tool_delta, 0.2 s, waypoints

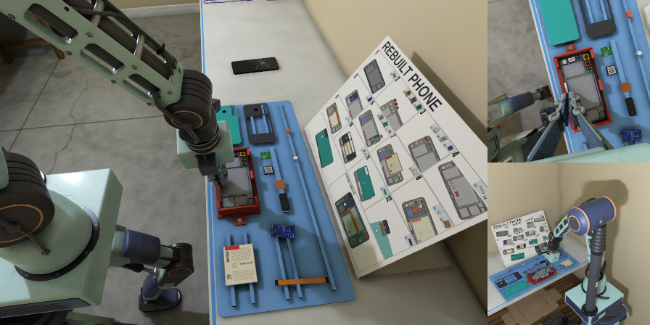R -75 535 390, 5 98 21, 99 -7 11, 3. Camera 578, -2 78 63, 100 3 0

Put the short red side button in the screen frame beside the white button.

R500500502501499500497
